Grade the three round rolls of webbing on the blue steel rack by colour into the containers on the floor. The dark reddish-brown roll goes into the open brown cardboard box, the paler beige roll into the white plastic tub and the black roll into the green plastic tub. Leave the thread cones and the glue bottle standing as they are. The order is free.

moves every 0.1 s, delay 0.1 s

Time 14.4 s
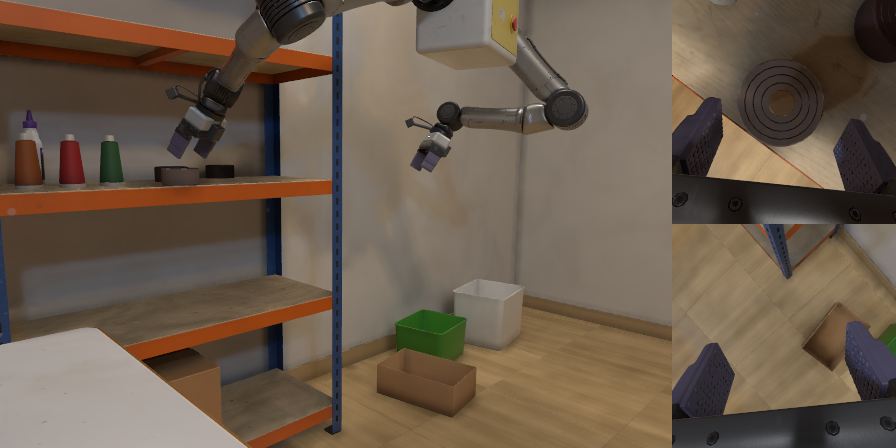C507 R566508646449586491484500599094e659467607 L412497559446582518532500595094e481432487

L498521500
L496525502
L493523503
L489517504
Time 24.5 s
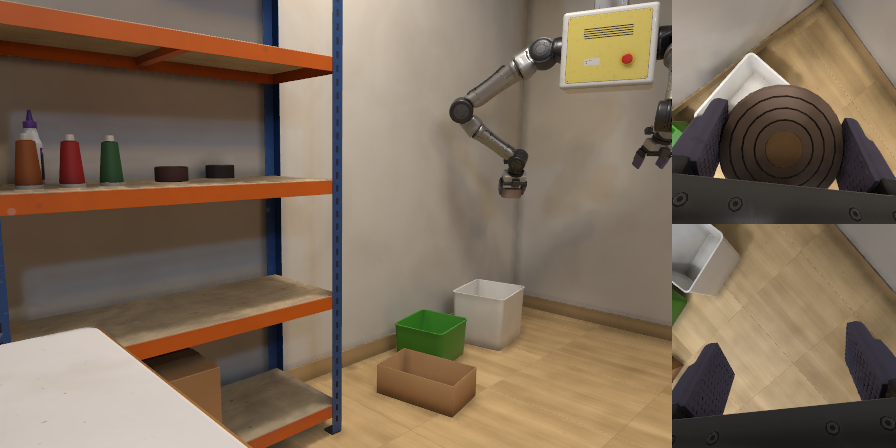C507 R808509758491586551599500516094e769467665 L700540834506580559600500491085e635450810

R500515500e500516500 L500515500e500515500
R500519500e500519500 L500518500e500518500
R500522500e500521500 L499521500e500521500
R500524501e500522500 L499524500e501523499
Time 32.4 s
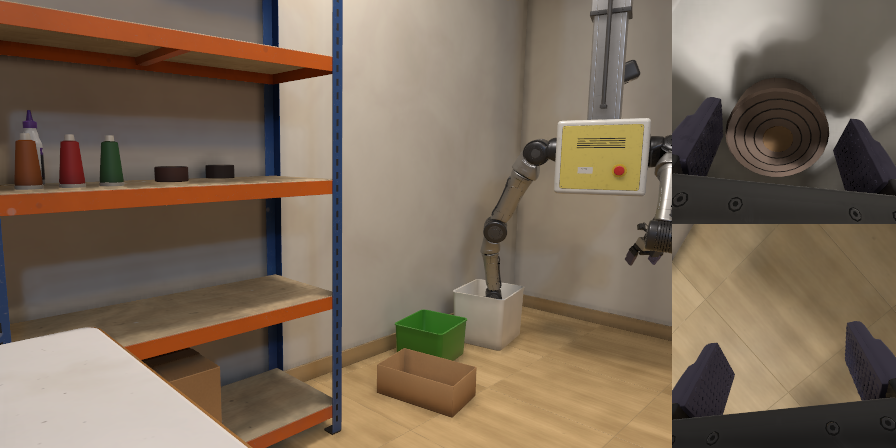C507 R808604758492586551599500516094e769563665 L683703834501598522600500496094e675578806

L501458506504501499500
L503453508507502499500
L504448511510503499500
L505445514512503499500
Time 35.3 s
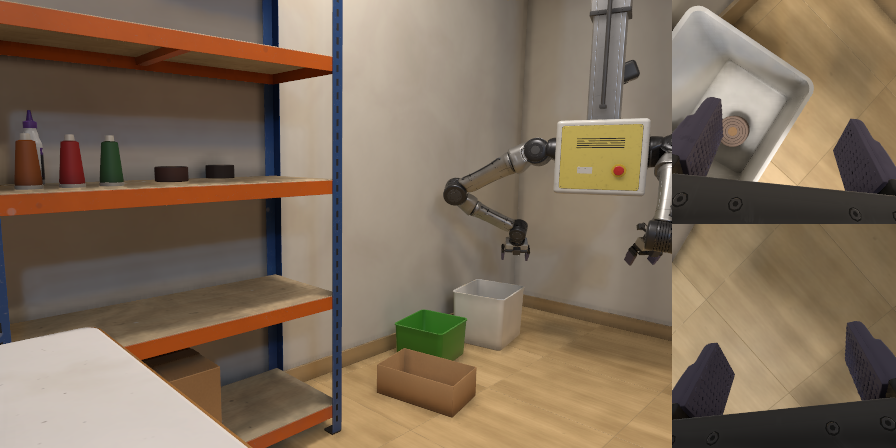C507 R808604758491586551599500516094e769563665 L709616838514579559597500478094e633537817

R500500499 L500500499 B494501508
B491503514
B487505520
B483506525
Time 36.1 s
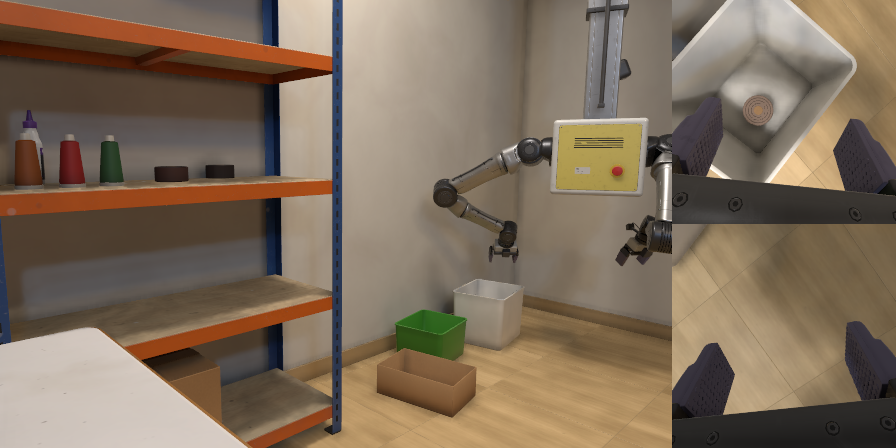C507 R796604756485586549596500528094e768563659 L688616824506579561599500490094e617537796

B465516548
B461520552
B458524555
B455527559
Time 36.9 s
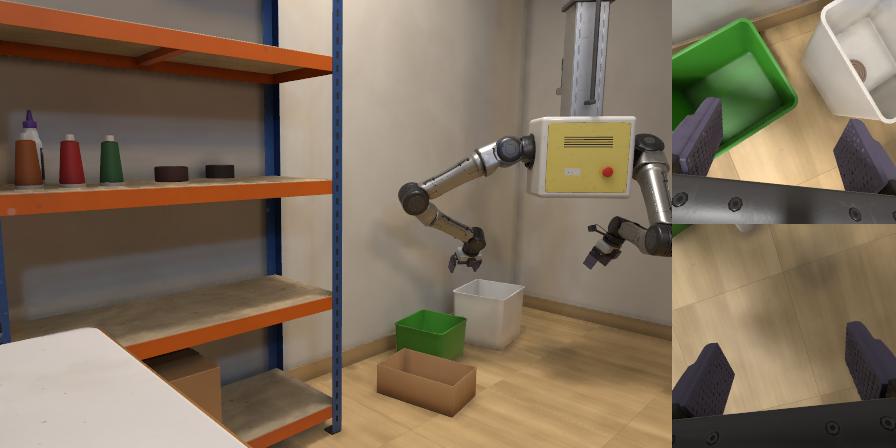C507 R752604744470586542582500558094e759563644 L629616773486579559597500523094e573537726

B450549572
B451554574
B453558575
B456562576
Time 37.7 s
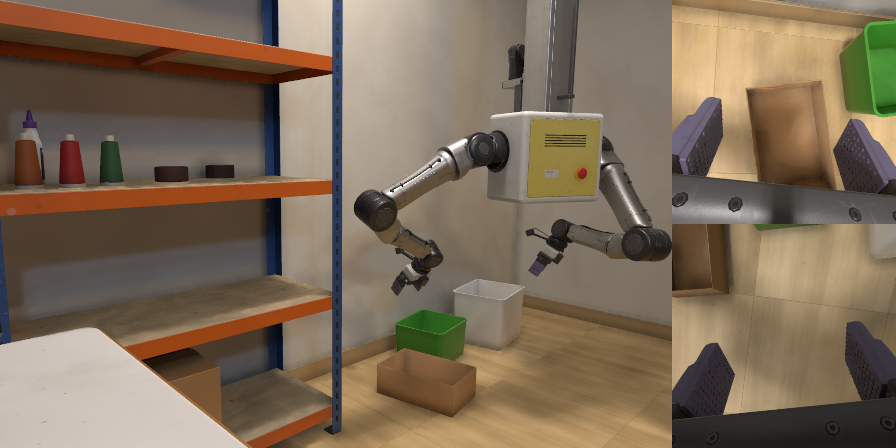C507 R683604716455586525549500587094e734563628 L559616689462579548578500562094e530537622

B475569575
B480567573
B485566571
B489564569
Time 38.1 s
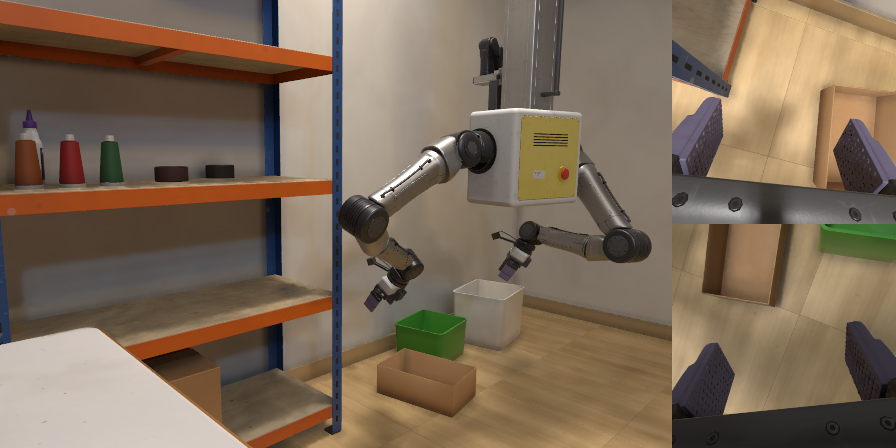C507 R647605698451586514529500596094e716563623 L532616644453579538563500578094e519537572

B492560566
B495557564
B499553560
B501549557
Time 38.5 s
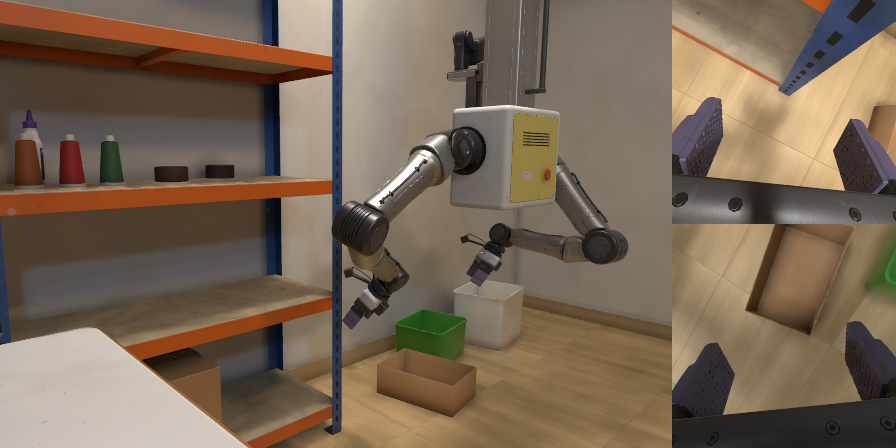C507 R616605681449586504509500600094e699563620 L514616606446579528546500589094e515537531

B503544553
B504540550
B505535546
B506531541
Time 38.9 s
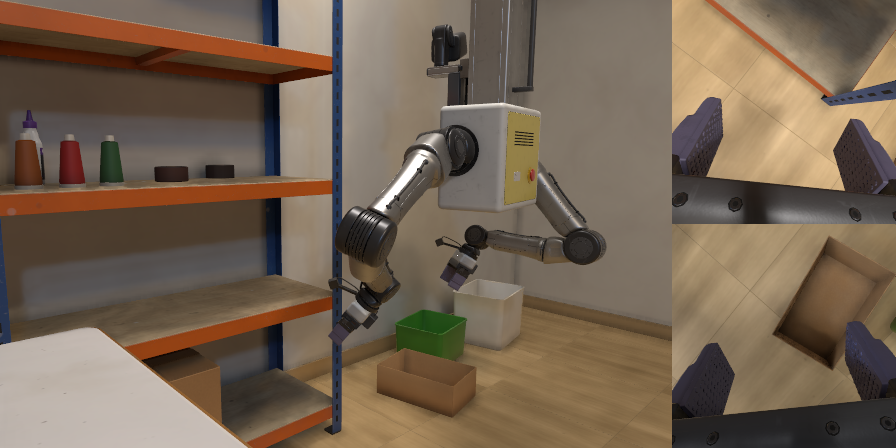C507 R593604667449586497494500600094e684563619 L503616577442579520532500595094e517537502

B506527536
B506522531
B505518527
B504515522
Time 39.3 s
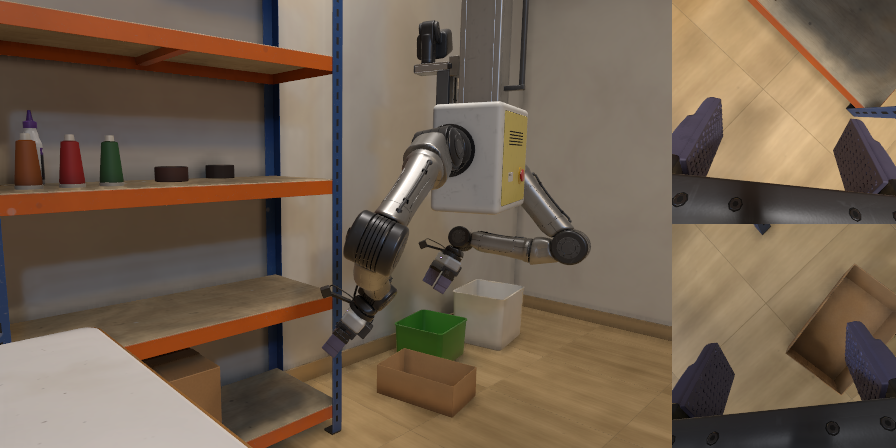C507 R579605657449586491484500599094e673563619 L499616559441579513522500598094e521537484

B504511517
B503507511
B501504506
hold
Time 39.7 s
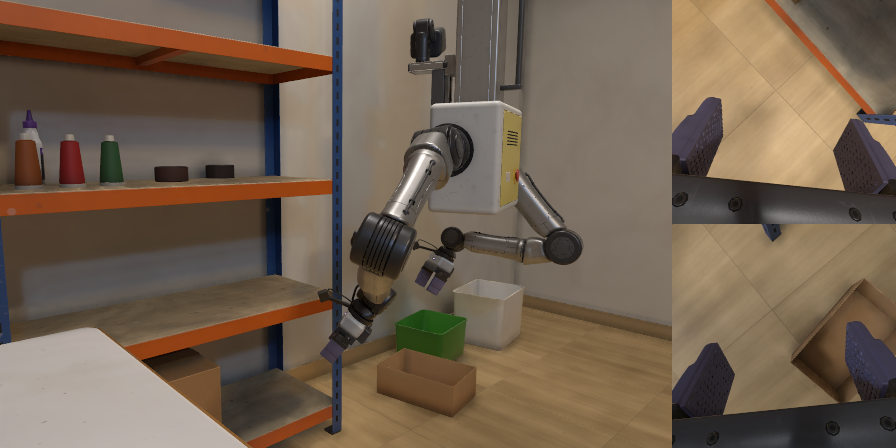C507 R573604653450586489479500598094e668563620 L498616551440579511518500598094e523537477

hold
hold
hold
hold
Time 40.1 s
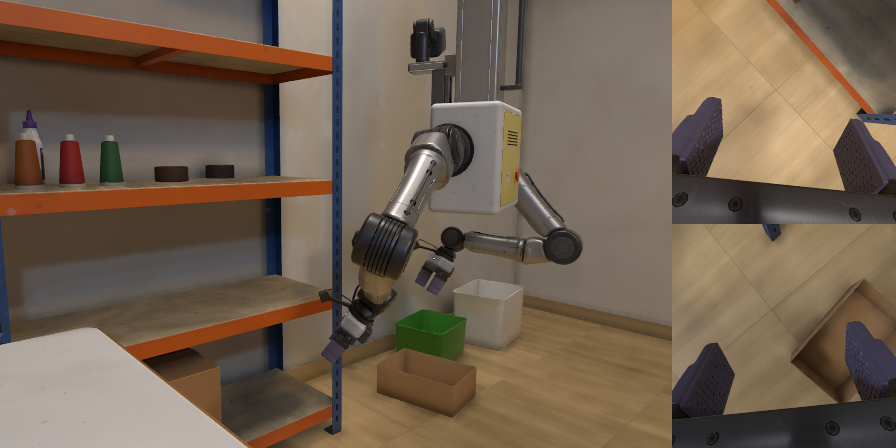C507 R573604654450586489479500598094e668563620 L498616552440579511517500598094e523538476

L492487502500501500500
L485474506500502499500
L478463508500503498500
L474457509499503498500
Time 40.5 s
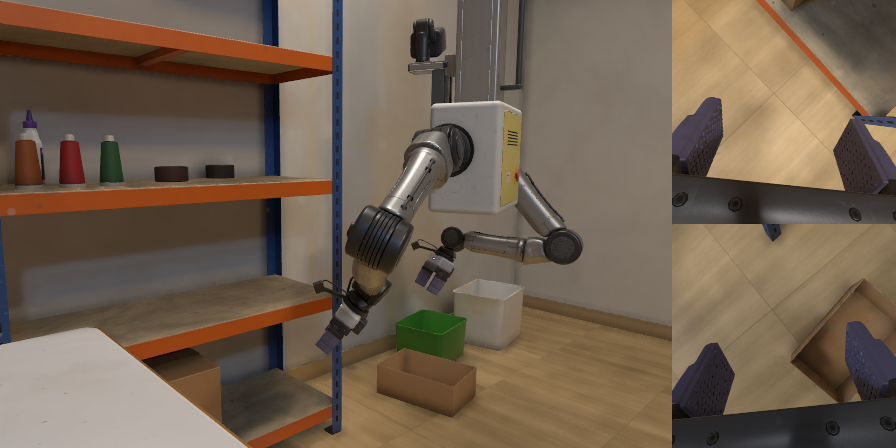C507 R573604654450586489479500598094e668563620 L494609553441580512519500598094e521534476

L473453509499503498500
L474453510500504498500
L476453509500504499500
L476453509500504499500
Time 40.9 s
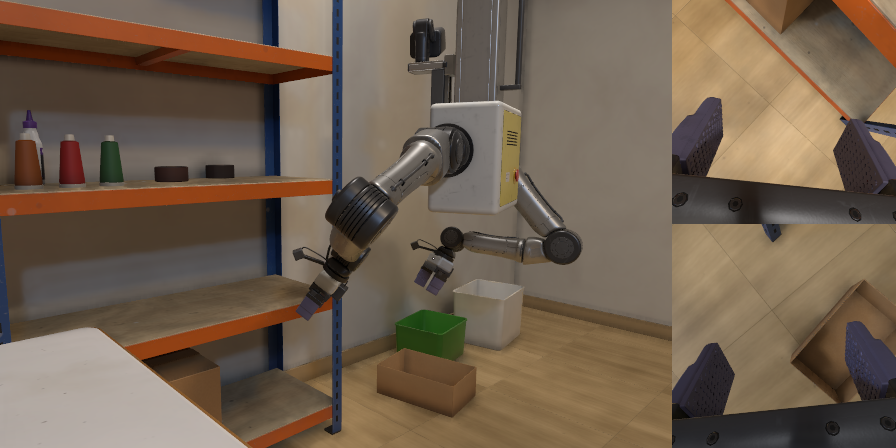C507 R573604654450586489479500598094e668563620 L483589557444582514525500597094e513522475

L476453509500504499500
L475452509500504499500
L476452508499504499500
L477451507499504499500
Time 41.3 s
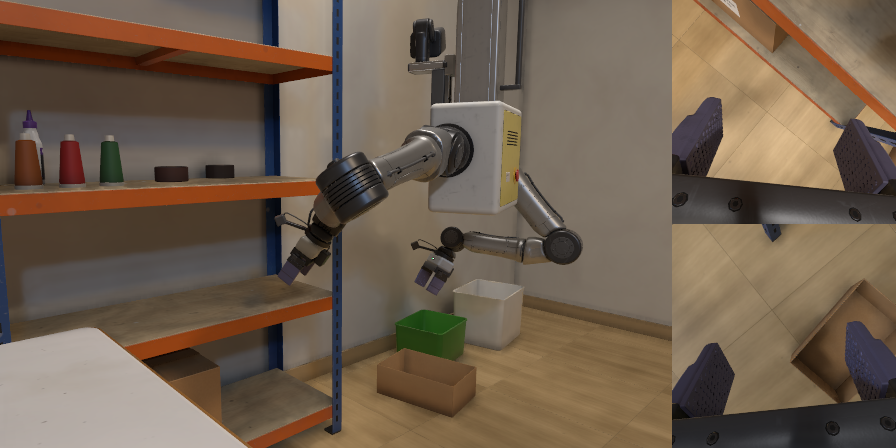C507 R573604654450586489479500598094e668563620 L474571560446583517529500596094e509511474

L479451506500504499500
L480451506500504499500
L480450505500504500500
L482450505500504500500
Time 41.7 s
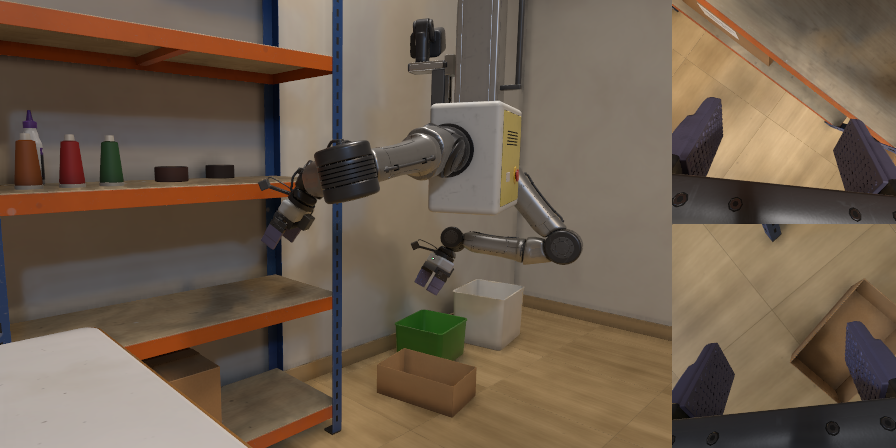C507 R573604654450586489479500598094e668563620 L464548563449584519536500593094e507504475

L484449504500504500500
L486448502501504501500
L489447500501505502500
L491447498501505502500
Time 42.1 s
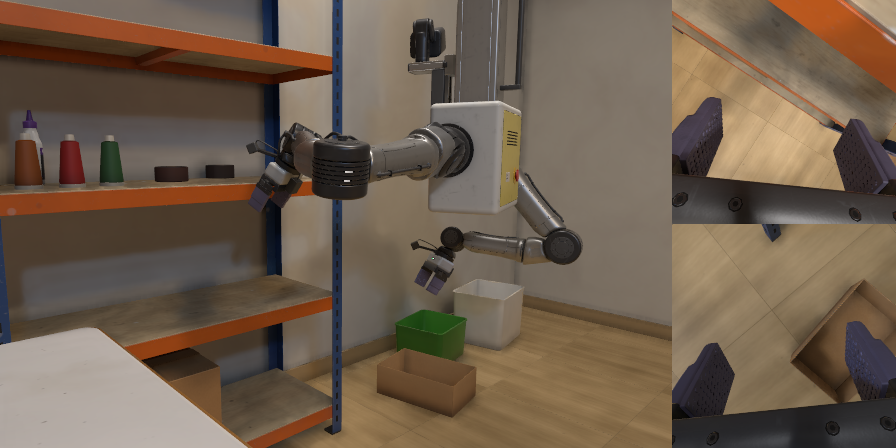C507 R573604654450586489479500598094e668563620 L457525565449583523542500591094e504503477

L487449501501504503500
L480452506501503503500
L469461513501502502500
L460470519
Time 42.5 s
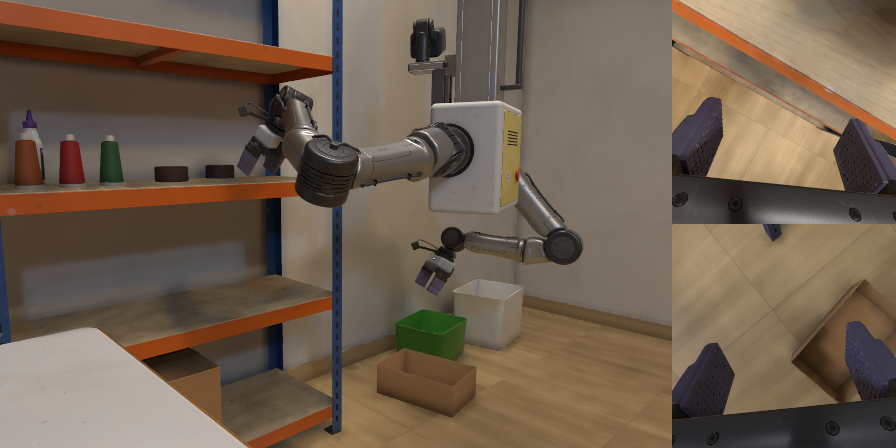C507 R573605653450586489479500598094e668563620 L451504566448581528547500588094e497505482

L455479523500499501500
L453486524500497501500
L452493525500497500500
L452497525500497500500
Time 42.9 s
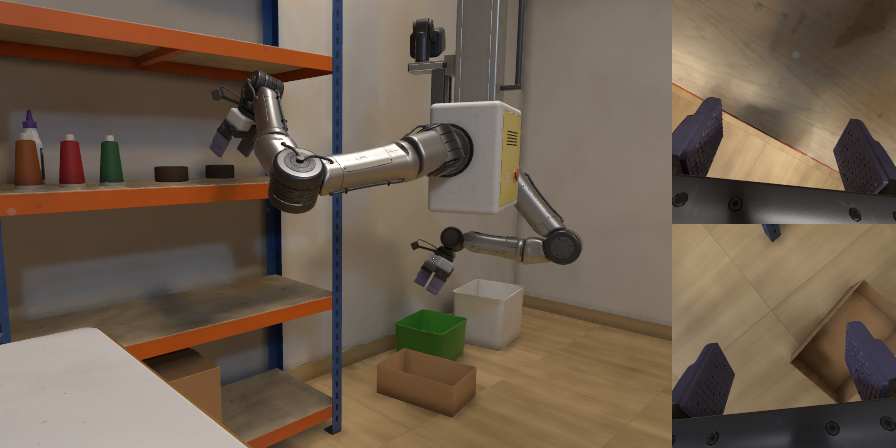C507 R573604654450586489479500598094e668563620 L432495575447580527546500589094e482509501

L451499526500496500500
L451501526499496500500
L451504527499496500500
L453505526499496500500
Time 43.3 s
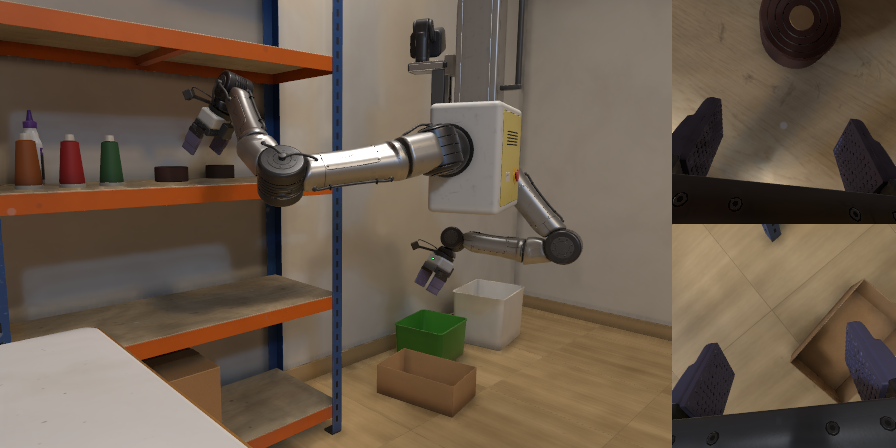C507 R573604654450586489479500598094e668563620 L411495586447582524542500591094e473508519

L458505523500496500500
L465505519500496500500
L479505510
L492504503
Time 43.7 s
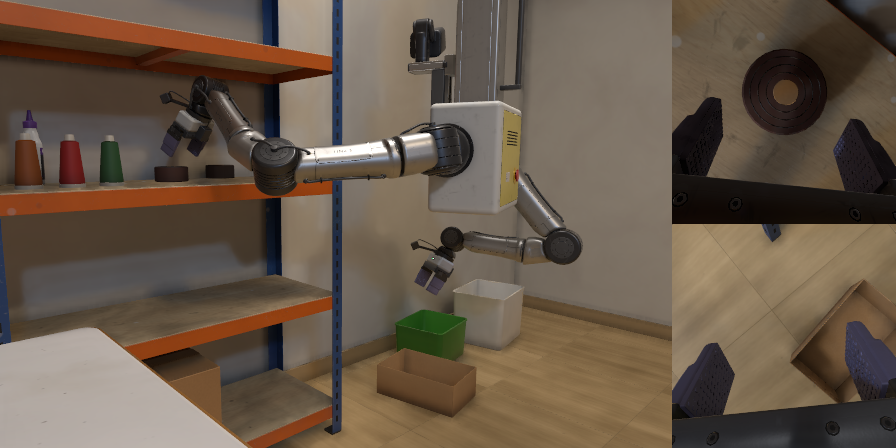C507 R573604654450586489479500598094e668563620 L395496596448582522538500593094e468503536

hold
hold
hold
L499500500
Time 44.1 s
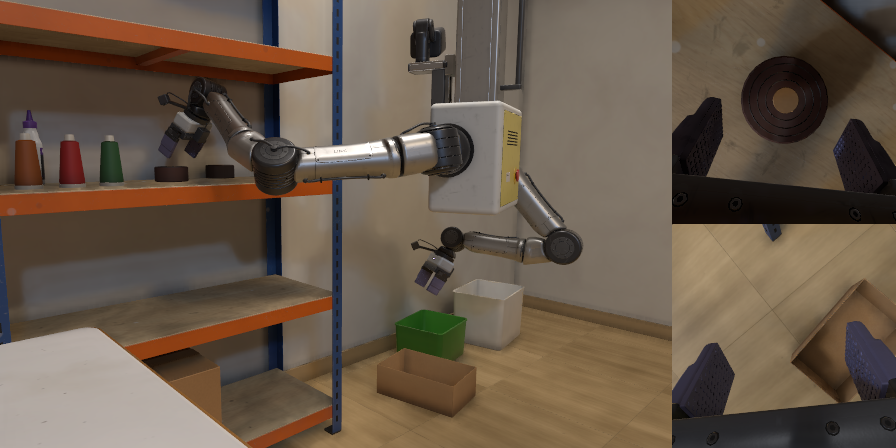C507 R573604653450586489479500598094e668563620 L395497595447582521537500593094e468503537

L498506501
L497516502
L495524503
L492526504
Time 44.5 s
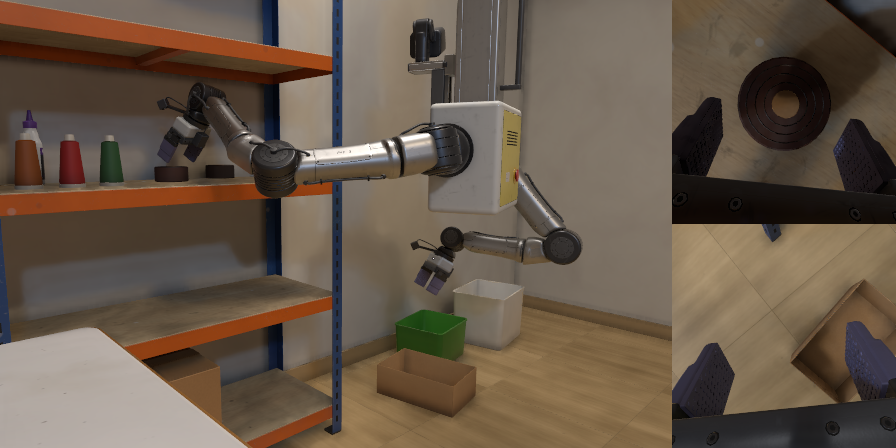C507 R573604654450586489479500598094e668563620 L394500596447582521537500593094e468505537

L489521505
L487516505
L488510505
L490505504
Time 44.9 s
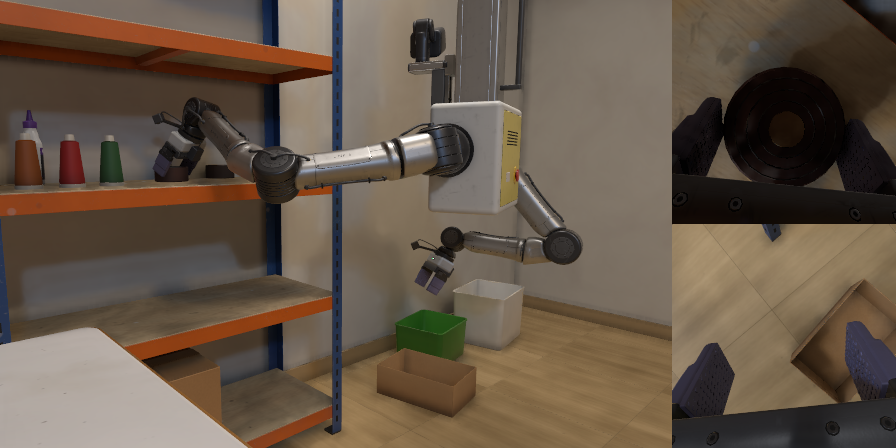C507 R573604654450586489479500598094e668563620 L389509598447582521537500593094e468508539

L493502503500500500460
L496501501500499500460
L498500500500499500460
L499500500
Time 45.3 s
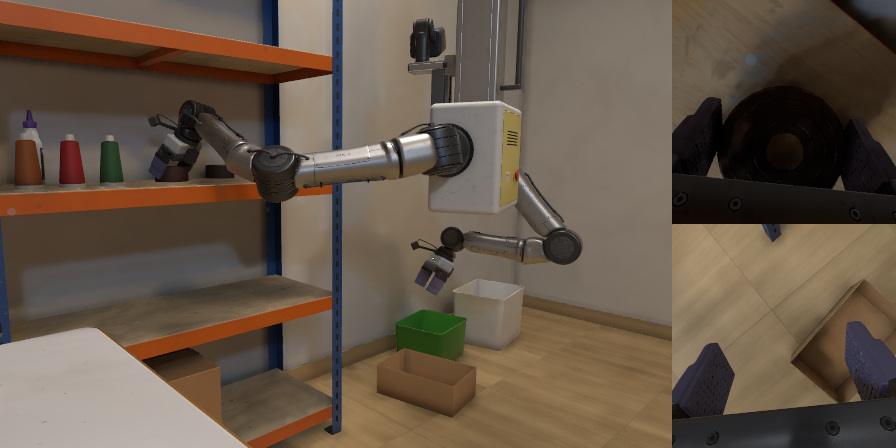C507 R573604654450586489479500598094e668563620 L386510599447582521537500593093e468508542

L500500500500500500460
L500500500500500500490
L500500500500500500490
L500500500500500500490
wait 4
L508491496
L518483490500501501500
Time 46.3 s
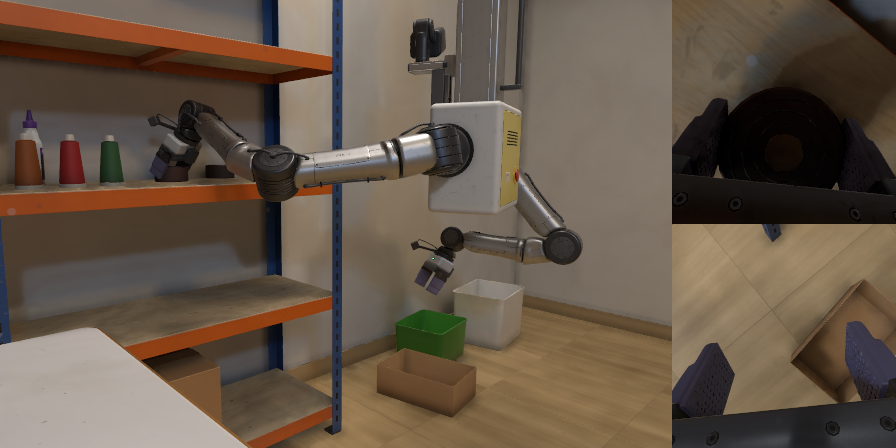C507 R573604654450586489479500598094e668563620 L386510599447582521536500593085e467507542

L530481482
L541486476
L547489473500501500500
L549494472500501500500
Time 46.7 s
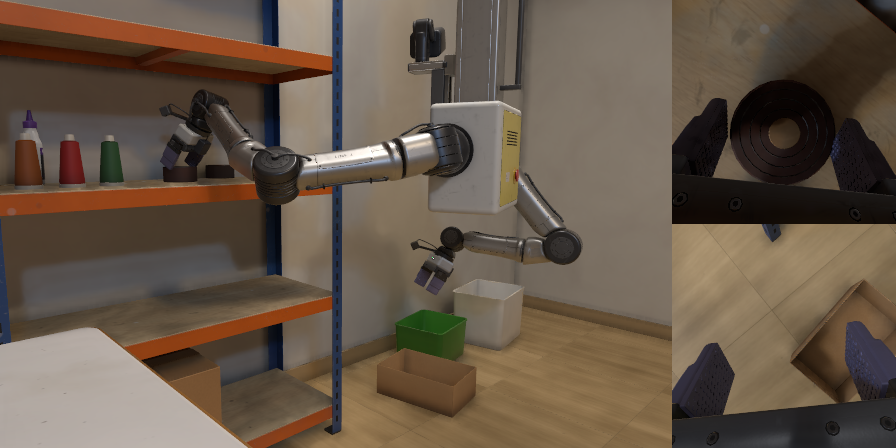C507 R573604654450586489479500598094e668563620 L398503593446581521537500593087e470509531

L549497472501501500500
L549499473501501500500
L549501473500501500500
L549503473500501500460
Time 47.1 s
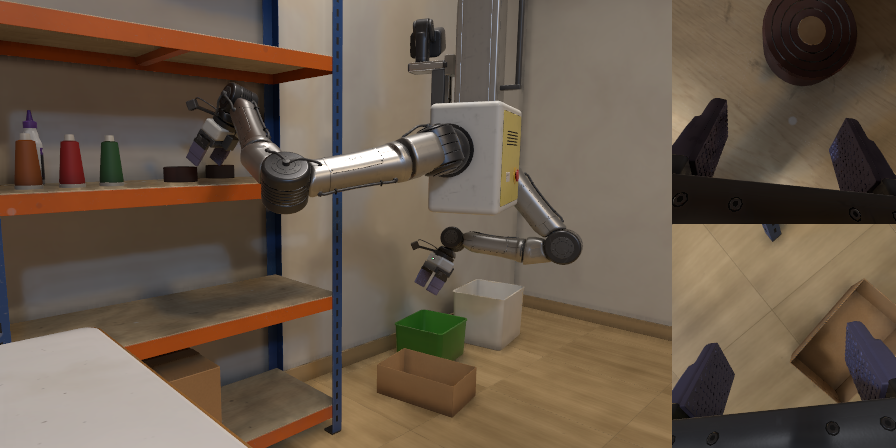C507 R573604654450586489479500598094e668563620 L419501581445580523538500592084e477511512

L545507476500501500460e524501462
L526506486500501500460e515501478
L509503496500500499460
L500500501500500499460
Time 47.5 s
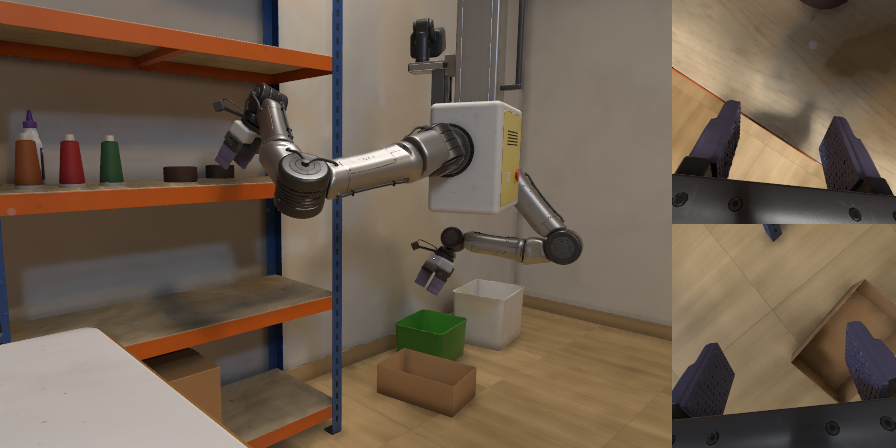C507 R573605653450586489479501598094e668564620 L436503571444580523539501592063e485511497

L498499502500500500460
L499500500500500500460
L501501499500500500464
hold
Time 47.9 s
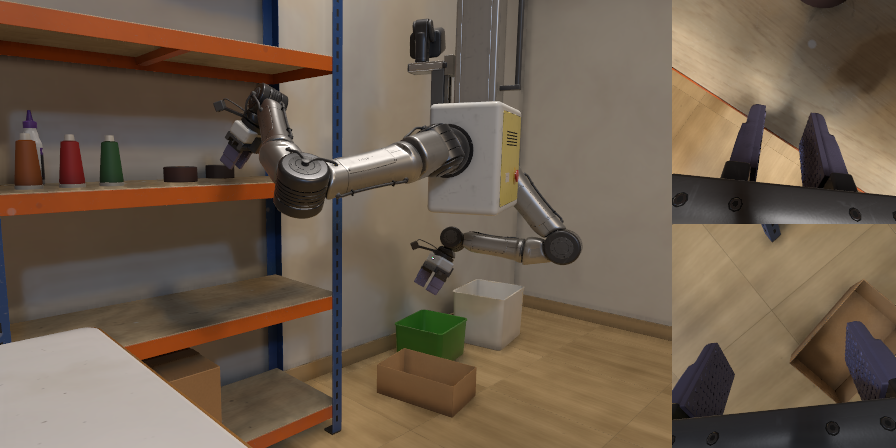C507 R573604654450586489479500598094e668564620 L435503572444580523539500592027e485511497

L500500500
hold
L498499501500500500540
L492495505500500500540
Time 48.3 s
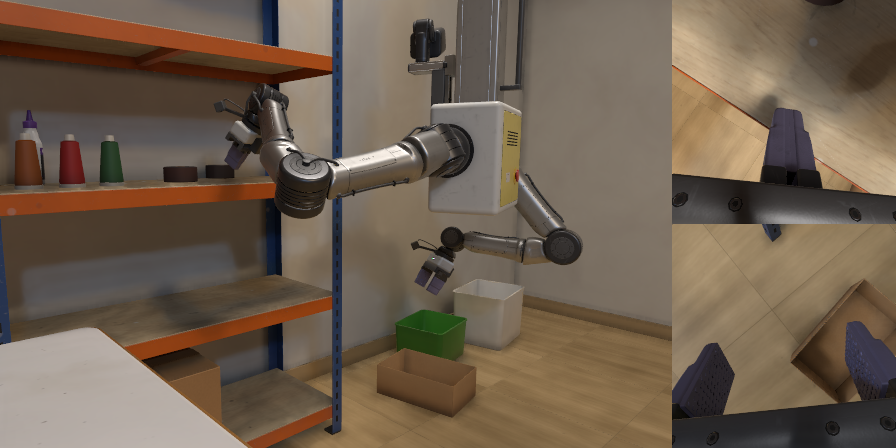C507 R573604654450586489479500598094e668564620 L436503572444580523539500592000e485511497

L484491510500500499540
L473488516500500499540
L465488521500500499540
L462490523500500499540
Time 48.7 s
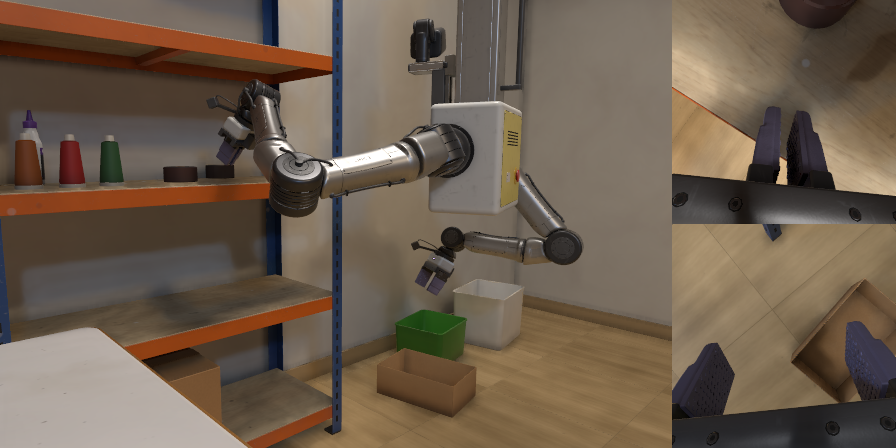C507 R573605653450586489479500598094e668564620 L429500575445580523539500592015e480511504

L461493524499500499540
L462496524499500499540
L462498524500500500540
L466499521500500500540
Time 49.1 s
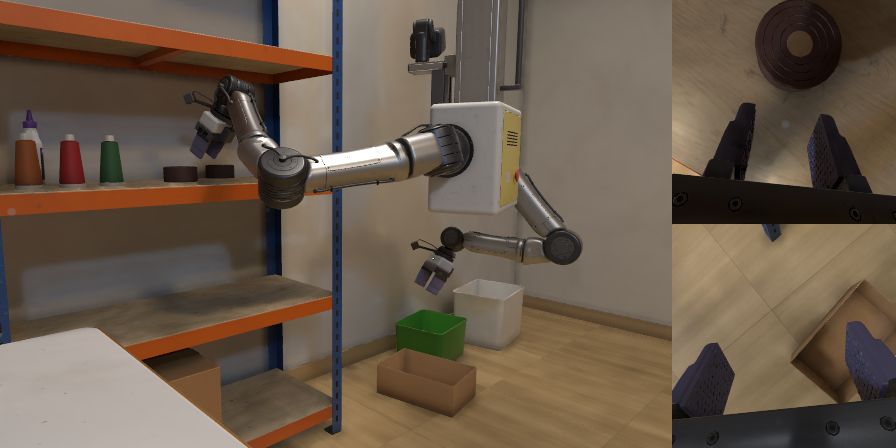C507 R573604654450586489479500598094e668564620 L415497584447582523539500592046e472509520

L473500517500500500534
L485500509
L495500503
hold
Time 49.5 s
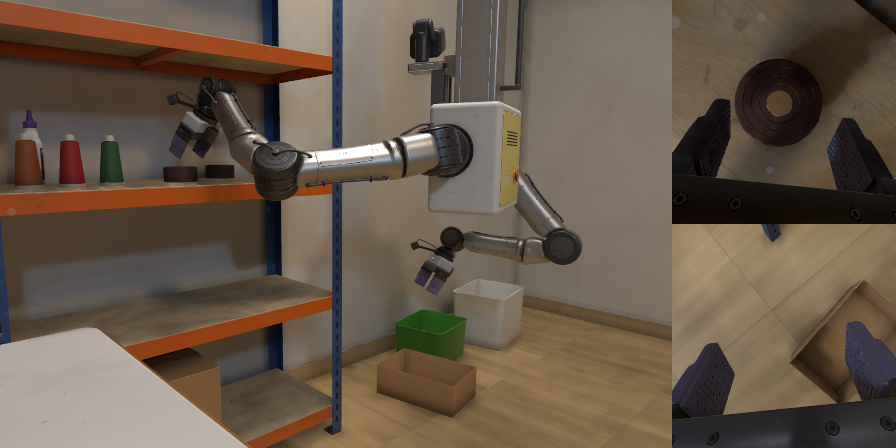C507 R573604654450586489479500598094e668564620 L401497593448582523540500592087e469506531

hold
hold
hold
L499500500
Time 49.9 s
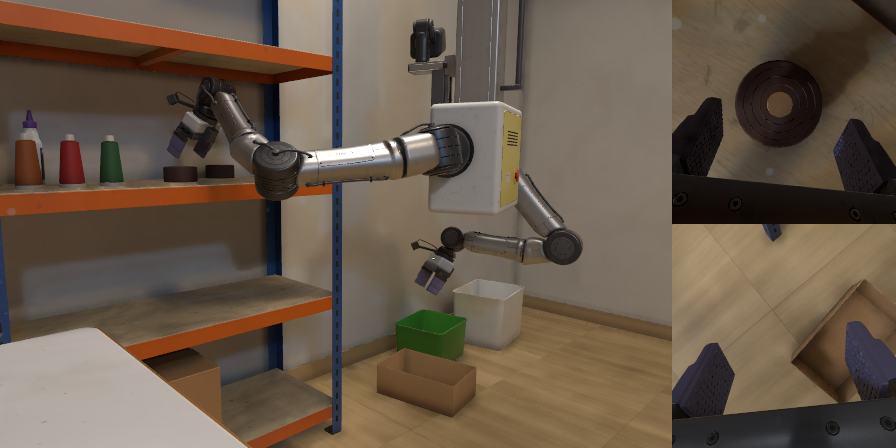C507 R573604654450586489479500598094e668564620 L401497593447582523539500592094e469506531

L499500499
hold
hold
hold
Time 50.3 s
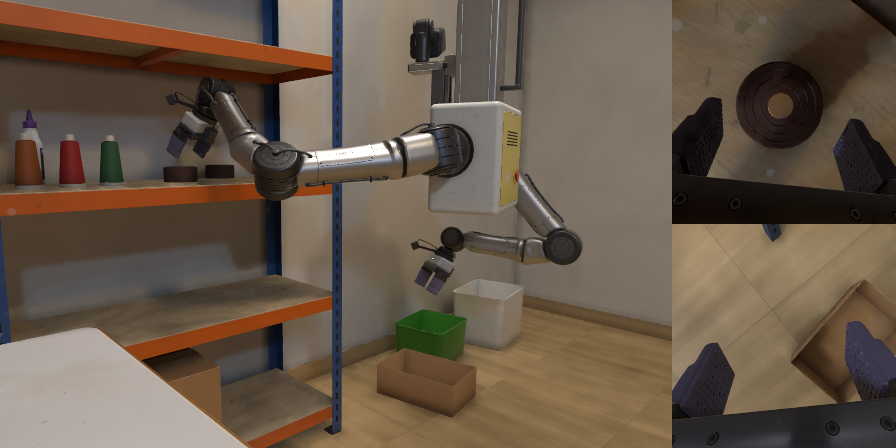C507 R573604654450586489479500598094e668564620 L401497593447582523539500592094e469506531

L500510500
L499521499
L496527500
L492524502
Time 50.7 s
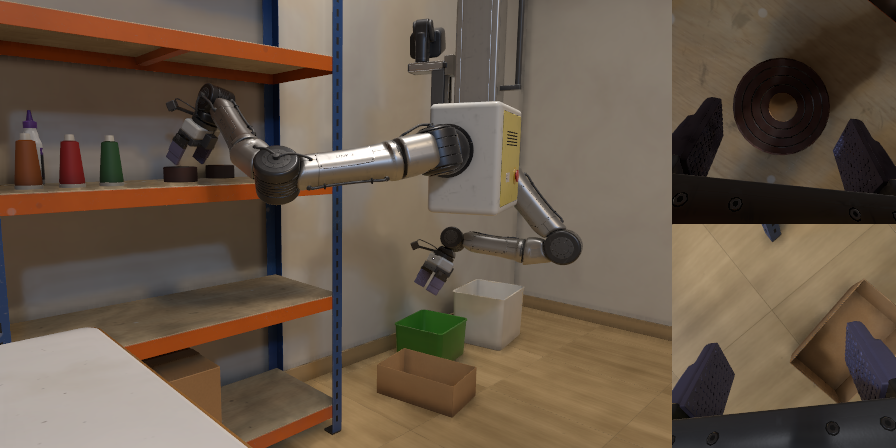C507 R573604654450586489479500598094e668564620 L401502592447582523539500592094e470508530

L489519504
L487513505
L489507505499500500500
L491503504499500500460
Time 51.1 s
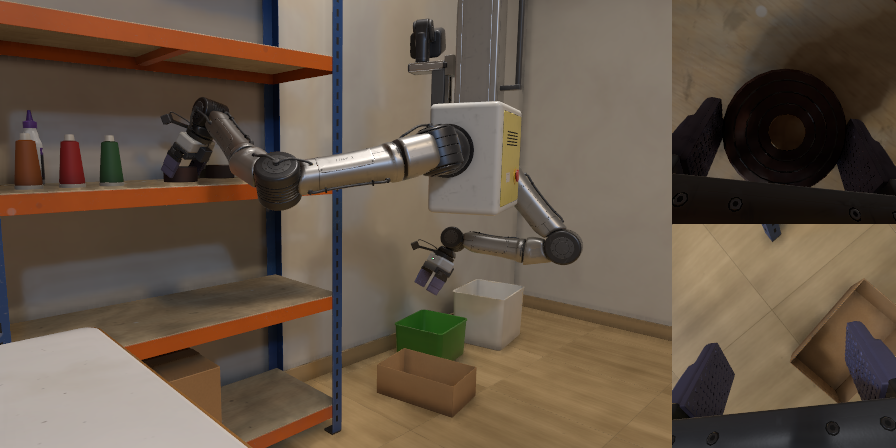C507 R573604654450586489479500598094e668564620 L396510594448582523539500592094e470511531

L495501502500500500460
L497501501500500500460
L499500501500500500460
L500500500500500500490
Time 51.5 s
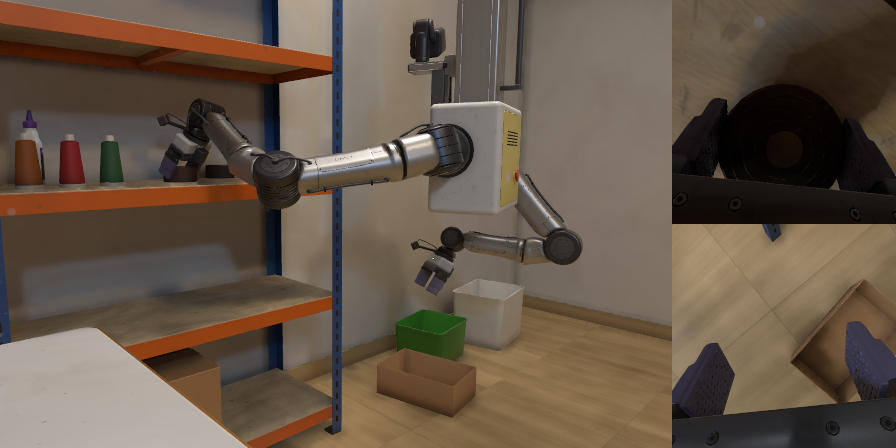C507 R573604654450586489479500598094e668564620 L394510595448582522539500592086e469511534

L500500500500500500490
L500500500500500500490
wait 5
L507491496
L517482491500499500500
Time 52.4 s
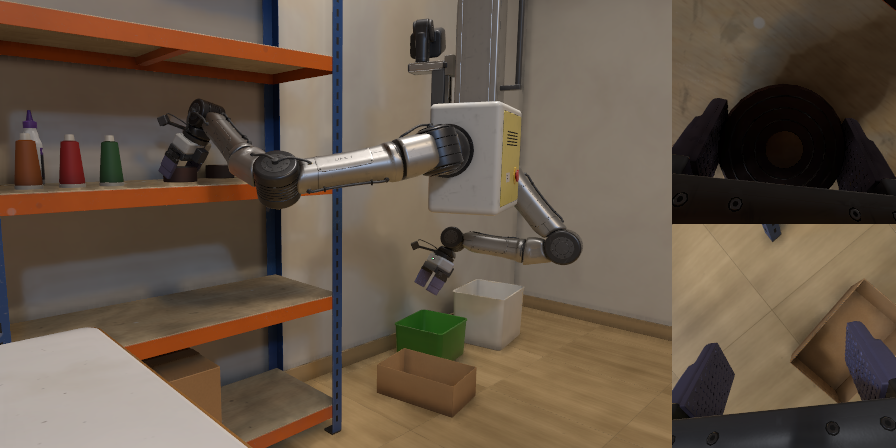C507 R573604654450586489479500598094e668564620 L394510595448582522540500592085e469511534

L530479482
L540484475500499500500
L546490472
L548493472500499499500
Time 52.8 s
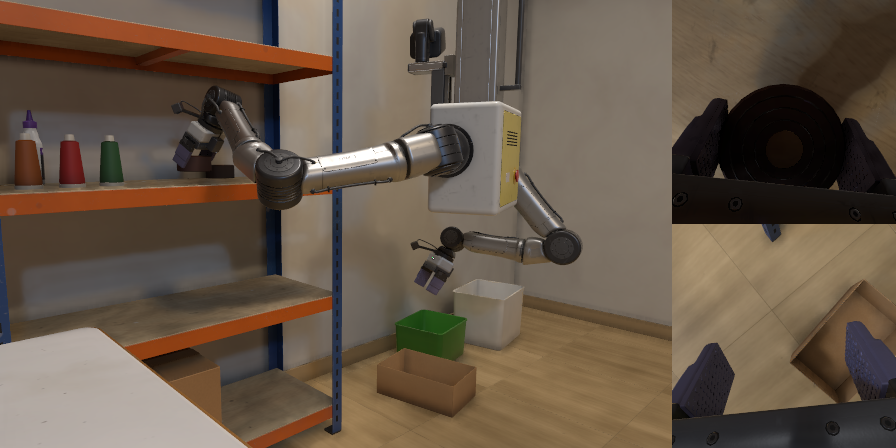C507 R573604654450586489479500598094e668564620 L408502587447582522538500592085e472510524

L548496472
L548499472500499499500
L548503473e523501459
L548509474e526501459
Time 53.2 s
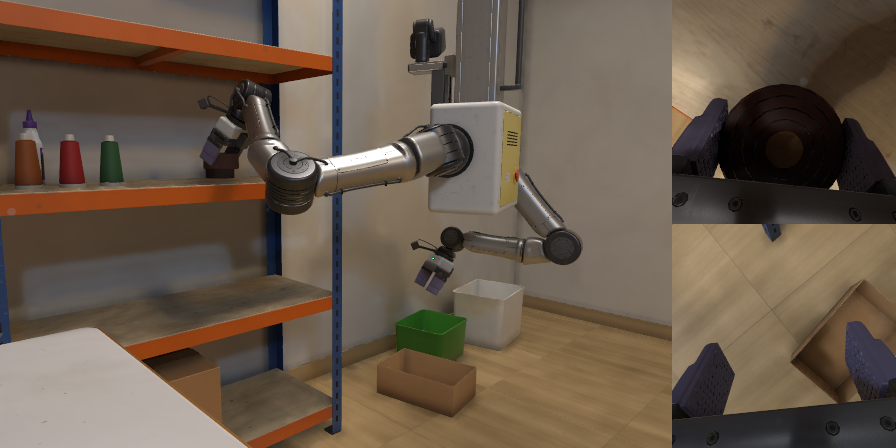C507 R573604654450586489479500598094e668564620 L428501575446582521537500593085e479511507

L548517477500499499500
L546524481
L542533487499500498500
L537540492
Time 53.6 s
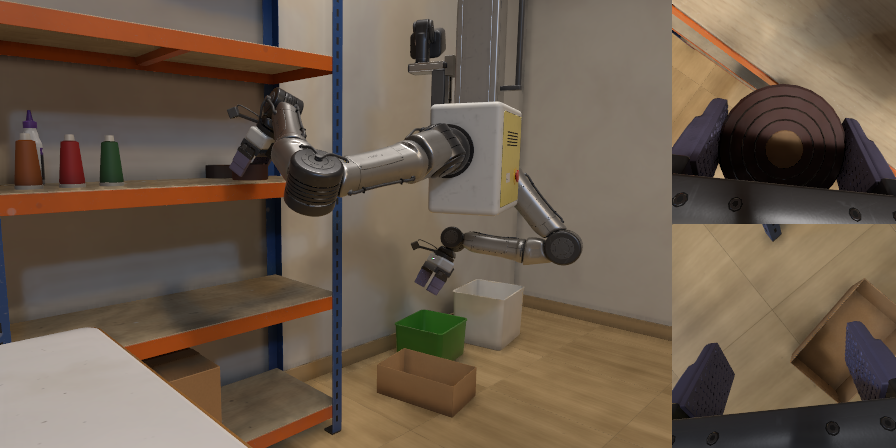C507 R573604654450586489479500598094e668564620 L448509566447582520536500593085e491510489

L531546497500500498500
L526548501500500498500
L521551505
L517552508499501498500
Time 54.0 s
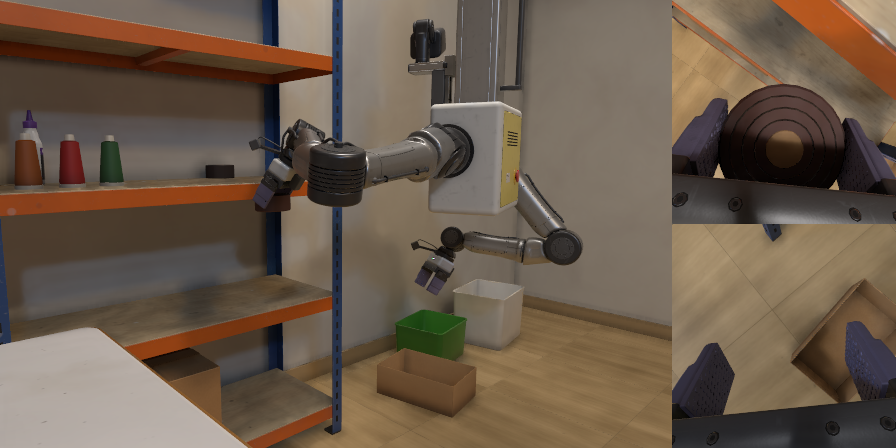C507 R573604653450586489479500598094e668564620 L461529565449583520536500593085e502505478

L516552509
L516551509500500499500
L518551508500500499500
L519551508
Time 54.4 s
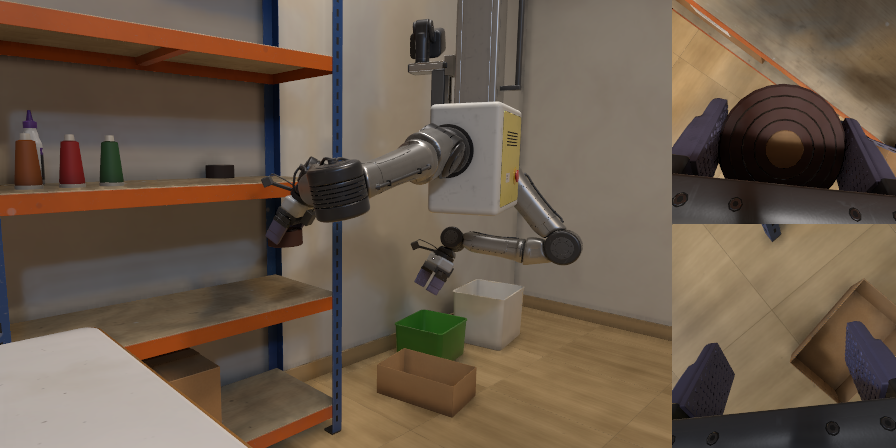C507 R573604654450586489479500598094e668564620 L467551569450584520537500593085e503513479

L521551507
L522550507
L523550507
L524549506
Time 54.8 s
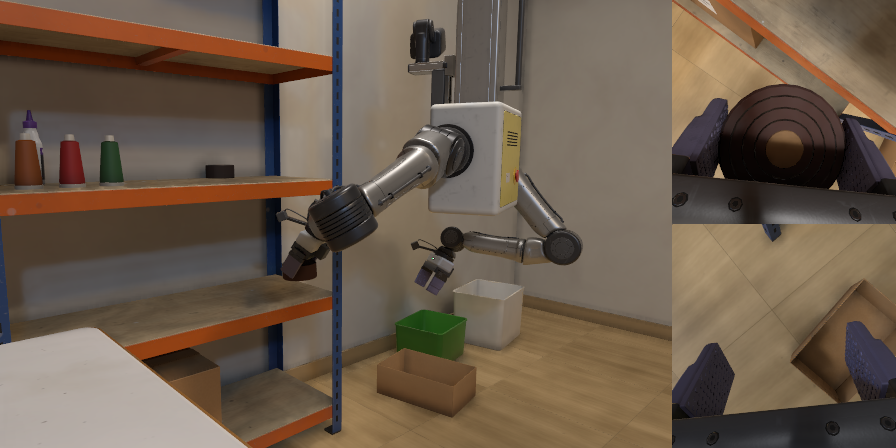C507 R573604654450586489479500598094e668564620 L476573572451585520537500593085e505525482

L525549505
L525548505500500501500
L526547505
L527548505e524532507
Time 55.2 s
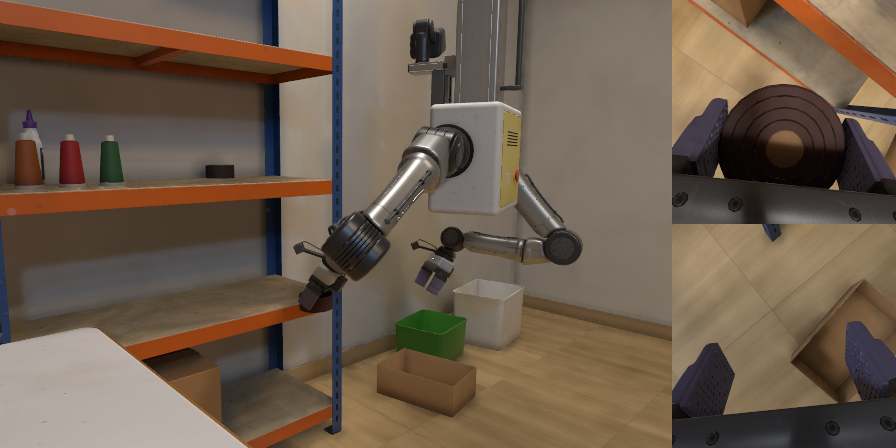C507 R573604654450586489479500598094e668564620 L487594575450584520537500593085e511539485

L527547504501500501500
L528546504
L525540503
L520532502500500501500
